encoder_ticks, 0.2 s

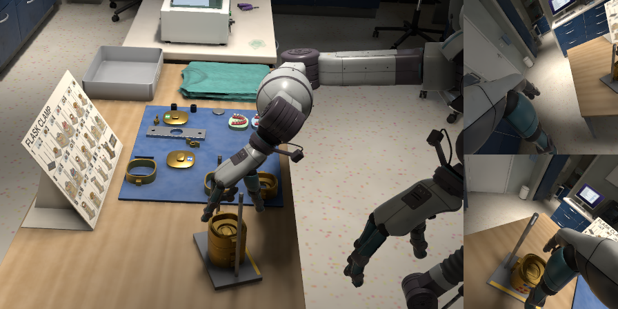R joints 106 19 -78 103 48 -82 63, 734 145 151, 0 1 -100, 95 30 0, 81, tips 21 -11 153, 22 126 154, 9 54 93. L joints 83 111 -38 136 81 -73 58, 476 492 322, 1 0 -100, -92 -39 -1, 119, tips 22 14 152, 30 -130 154, 6 -130 154. Torso joints 434. Base. Camera 792 1243 1019, -4 -84 -54, -100 2 4
3258,2269,1156,3215,2597,1110,2769,81,21,-11,153,22,126,154,9,54,93,2989,3309,1619,3593,2972,1219,2705,119,22,14,152,30,-130,154,6,-130,154,434,0,0,2048

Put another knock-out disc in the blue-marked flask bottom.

3258,2306,1160,3285,2606,1085,2790,68,21,0,153,22,116,154,9,54,93,2988,3308,1619,3594,2970,1218,2706,119,22,14,152,30,-130,154,6,-130,154,435,0,0,2048
